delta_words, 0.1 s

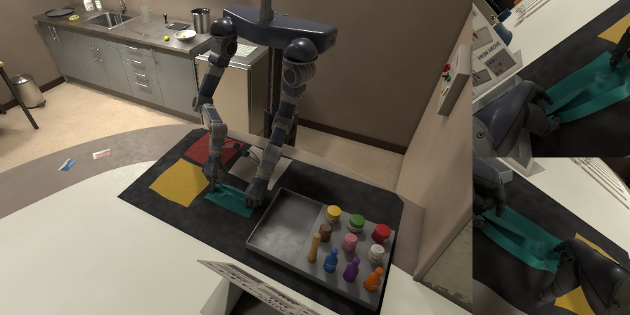R -115 969 911, 17 98 5, -49 13 -86, 72, tips 15 -12 123, 15 106 124, 7 43 74, -10 40 66, -21 39 59. L 22 972 795, -7 99 11, 52 -6 85, 17, tips 15 -26 124, 15 -73 125, 6 -44 73, -9 -41 65, -21 -39 58. Base. Camera 989, -3 67 74, 100 4 0

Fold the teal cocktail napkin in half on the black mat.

R left 2 down 1 near 4 tipaway 0 open 1t500500500i500500501m500500500r500500500l500500500 L down 2 away 1 tipaway 0 open 28t499526502i499481501m500500500r500500500l500500501 B500500500
